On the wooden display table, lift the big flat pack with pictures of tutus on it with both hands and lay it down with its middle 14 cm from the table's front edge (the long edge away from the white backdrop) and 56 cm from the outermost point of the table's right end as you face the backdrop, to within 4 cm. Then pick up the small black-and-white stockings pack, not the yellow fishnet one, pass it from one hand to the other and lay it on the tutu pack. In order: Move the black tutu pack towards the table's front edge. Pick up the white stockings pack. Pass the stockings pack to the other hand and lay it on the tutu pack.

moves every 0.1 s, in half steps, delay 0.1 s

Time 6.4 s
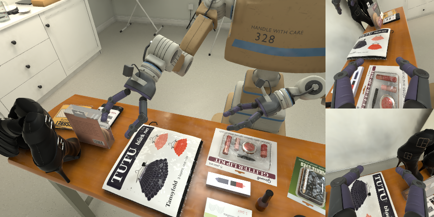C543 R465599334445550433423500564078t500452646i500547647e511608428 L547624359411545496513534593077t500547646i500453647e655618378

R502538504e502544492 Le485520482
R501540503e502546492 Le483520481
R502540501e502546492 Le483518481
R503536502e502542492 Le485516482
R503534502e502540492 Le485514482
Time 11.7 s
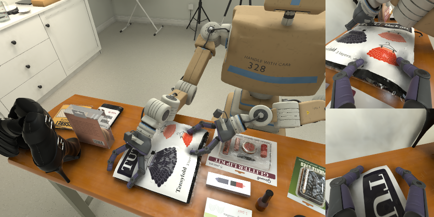C543 R458648327447554435423500564077t500453645i500547647e516642422 L518647357411545497499506600078t500548646i500453646e634625371

hold
Rt500500501
hold
Rt500499501
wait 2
R502488501t500496500i500504500 L503494502t500506500i500495500
R502478501 L503484502
R502464504t500496500 L502468504t500506500i500494500
R505454507t500499500 L505456507t500504500
R512454519 L515456518t500501500
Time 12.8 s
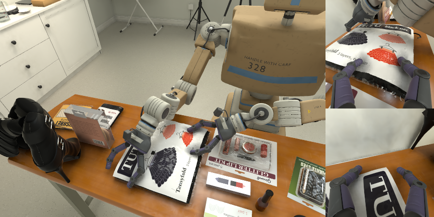C543 R458644327447555435423500564085t500448646i500550647e516640421 L518643357411545497499506600088t500553646i500448647e634622371

R523466532t500501500 L525466528t500498500i500501500
R530484545500502500500 L534482541500502500500i500502500
R532500548 L537500544t500498500
R524516535 L525516533i500502500
R512526519 L512528519
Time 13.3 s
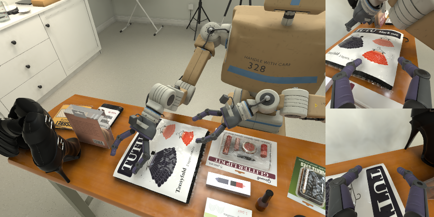C543 R464639336446554435423500564085t500449646i500550647e515647427 L525639366411545497500506600087t500552646i500448647e639629369

R504532505 L502532508
R502532501 L501532503
R502526501 L499526502
R502518501 L499518502
hold
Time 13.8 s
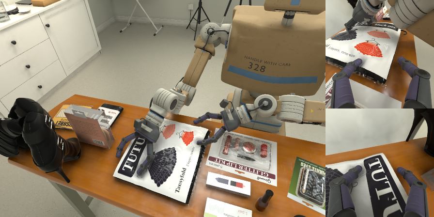C543 R465647337446554435423501564085t500449646i500550647e517650429 L525647367411545497500506600086t500552646i500449647e640633371

hold
hold
Li500501500
Rt500512500i500488500 Lt500489500i500512500
hold
Ri500488500 Lt500490500i500512500
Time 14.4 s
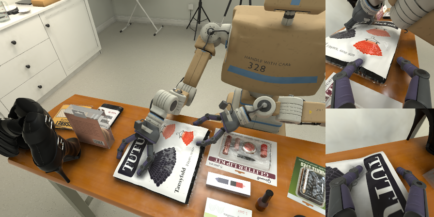C543 R465648337446554435423501564071t500455646i500543647e517651429 L525648367411545497500506600073t500544646i500454647e640633371

Rt500507500i500488500 Lt500495500i500512500
Ri500488500 Lt500497500i500512500
Rt500509500i500488500 Lt500491500i500512500
Rt500499500i500487500 Lt500488500i500512500
Ri500487500 Lt500488500i500500499
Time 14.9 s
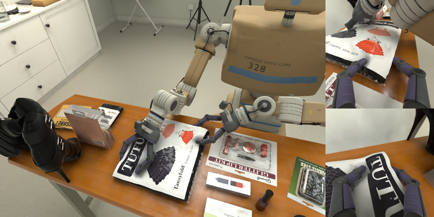C543 R465648337446554435423501564053t500459647i500529647e517651429 L525648367411545497500506600056t500535647i500462647e640633371

Ri500487499 Lt500487499
Ri500493499 Lt500486499i500498499
R500500500t500510499i500491496 Lt500486500i500500499
Rt500517498i500483493 L503498499t500493499i500502500
Rt500522497i500478490 Lt500494497i500514499
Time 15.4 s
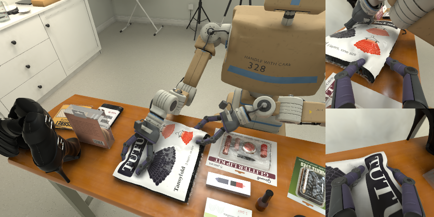C543 R464648337446554435423501564040t500460646i500516645e517651429 L525648367411545497500506600047t500520647i500456646e640633371

Rt500519497i500480492 Lt500489495i500525497
Rt500517497i500484494 Lt500484493i500531494
Rt500513497i500487496 Lt500485494i500527494
R503496502t500512497i500488496 L502496504t500487495i500523494
R502492504500502500500t500511497i500488496 L502492504497502501500t500489497i500519495
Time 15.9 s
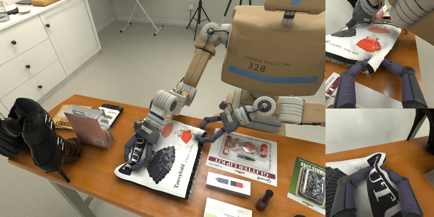C543 R465647337446554435423501564007t500476644i500500640e517650429 L525648367411545497500506600009t500506641i500481643e640633371

R501486503499504497500t500511497i500489496 L502482501495504501500t500491498i500513496e501484491
R501478503498504496500t500511497i500489495 L502474501491504499500t500491498i500512497
R502468501496506495500t500512497i500488495 L503468502488506500500t500491497i500512496
R503462502492506493500 L503464502486508501500t500490497i500513496
R503456502491508492500t500511497i500487494 L504458500482510499500t500490496i500514495
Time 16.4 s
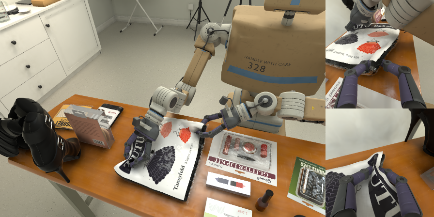C543 R465642337446555436426506567002t500479644i500498642e516648427 L525642367411545498505515599001t500502642i500485643e640629369

R503448502487510490500t500512496i500486493 L503450502477512500500t500489496
R503444502484512488500i500485492 L504446505472514500500i500515495
R505442503482514487500t500512496 L504444505471514502500t500488495
R505450503484512488500t500512496 L502450504474512501500t500488494i500516495
R503462502488510493500 L503462502481508501500t500487493i500516494
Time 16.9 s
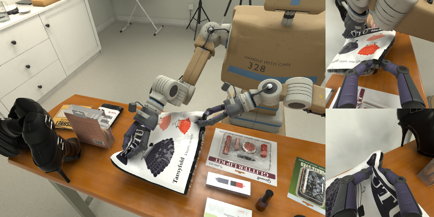C543 R465629338445551434435523572001t500480644i500498643e515643424 L525629367410544497516537591000t500502645i500486643e639619366

R503478502493506496500t500513496i500484491 L503476502490506501500t500486493i500516494
R503486502
hold
Rt500513495i500484491 Lt500485492i500517494
hold
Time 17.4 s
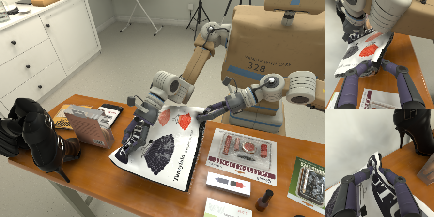C543 R465627338444550434437527573000t500481645i500497643e514642423 L525627367410544498518541589000t500503645i500486644e639617365

Ri500484491
hold
Rt500514495 Lt500484491
Ri500483490
hold
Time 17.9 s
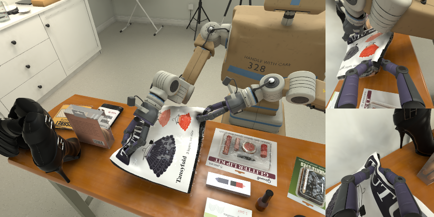C543 R465627338444550434437526573002t500480645i500498644e514642423 L525627367410544498518541589000t500503646i500486644e639617365

Li500517493
R502496501t500515494i500481488
hold
hold
Rt500514495i500479487
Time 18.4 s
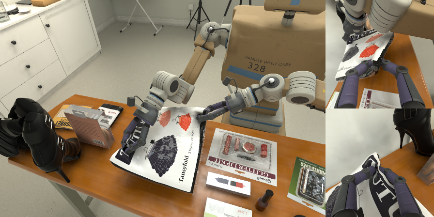C543 R465627338444550434437526573002t500482645i500500645e514642423 L525627367410544498518541589000t500503646i500487643e639617365

hold
hold
hold
hold
Ri500479487
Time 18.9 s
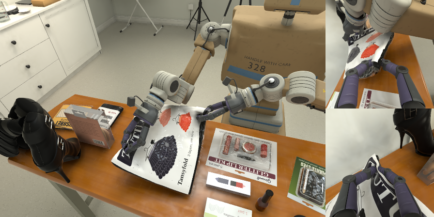C543 R465627338444550434437526573000t500484644i500499645e514642423 L525627367410544498518541589000t500503646i500487643e639617365

hold
hold
Rt500512496
Ri500479487
hold
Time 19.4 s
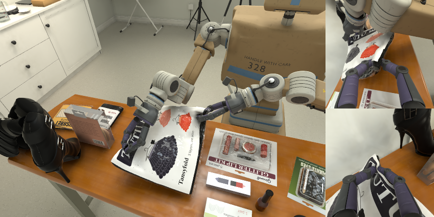C543 R465627338444550434437526573000t500484644i500499645e514642423 L525627367410544498518541589000t500503646i500487643e639617365

Rt500512495
hold
Ri500479487
Rt500513495
hold
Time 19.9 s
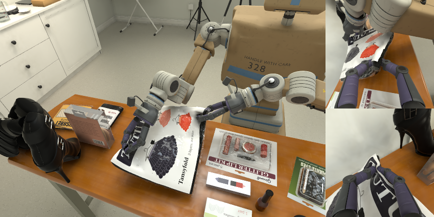C543 R465627338444550434437526573000t500484645i500499646e514642423 L525627367410544498518541589000t500503646i500487643e639617365

hold
Ri500479487
hold
hold
hold
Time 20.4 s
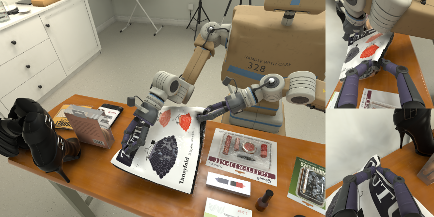C543 R465627338444550434437526573000t500484645i500497645e514642423 L525627367410544498518541589000t500503646i500487643e639617365

Rt500514494
R503492502498500499500 L503494502497500501500
R505484503497502498500 L502484504493502500500i500516494
R506470506494506494500 L504470505487506502500
R506450510490510490500 L507452508477510503500e503466490
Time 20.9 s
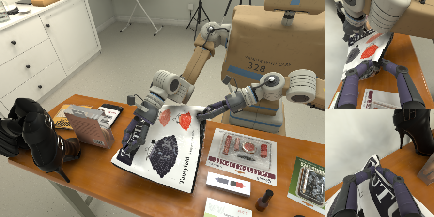C543 R465624338444550434439529574000t500484645i500496644e513640423 L525624368410543497519545587000t500503646i500487643e638616365

R507438511487510486500 L509440512472512505500e504458489
R511438520489510487500 L510440522472514505500
R514452529493508489500 L513452530479510504500
R517480539498502496500 L517480539494504503500
R520508546505496503500 L519508548508498502500
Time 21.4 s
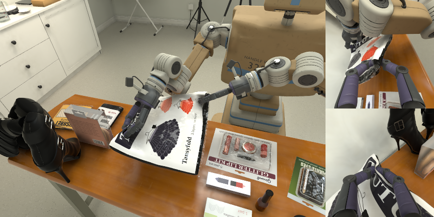C543 R468613344444550434447541575000t500484645i500496644e508635423 L527613374408539497524562575000t500503646i500487643e639609363

R515536538512492511500 L517536539520492498500
R508552526515488513500 L511554525528488495500
R505564512519486515500 L506566513531486495500
R501568505521486516500 L503568506534484494500
R501570503520484518500 L502568504534484494500e505546512
